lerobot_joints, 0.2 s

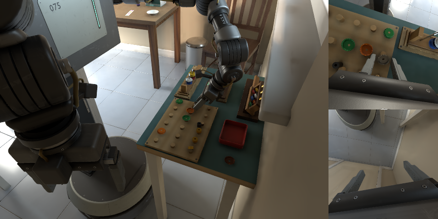R joints 132 47 -126 110 -77 24 -150, 480 -370 272, 0 0 -100, 88 47 0, 110. L joints 89 15 -123 73 -70 36 153, 477 191 19, -50 -7 -87, -13 99 0, 43. Torso joints 691. Camera 696 -455 588, -39 64 -66, 88 48 -5
{"right_j1.pos": 131.6, "right_j2.pos": 46.5, "right_j3.pos": -126.3, "right_j4.pos": 110.5, "right_j5.pos": -76.6, "right_j6.pos": 24.1, "right_j7.pos": -149.9, "right_grip.pos": 100, "left_j1.pos": 89.1, "left_j2.pos": 14.9, "left_j3.pos": -123.3, "left_j4.pos": 73.3, "left_j5.pos": -70.3, "left_j6.pos": 35.9, "left_j7.pos": 153.4, "left_grip.pos": 40, "t1.pos": 690.6}

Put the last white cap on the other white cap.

{"right_j1.pos": 131.6, "right_j2.pos": 46.5, "right_j3.pos": -126.3, "right_j4.pos": 110.5, "right_j5.pos": -76.6, "right_j6.pos": 24.1, "right_j7.pos": -149.8, "right_grip.pos": 100, "left_j1.pos": 89.1, "left_j2.pos": 14.8, "left_j3.pos": -123.3, "left_j4.pos": 73.2, "left_j5.pos": -70.3, "left_j6.pos": 35.9, "left_j7.pos": 153.3, "left_grip.pos": 3, "t1.pos": 690.6}
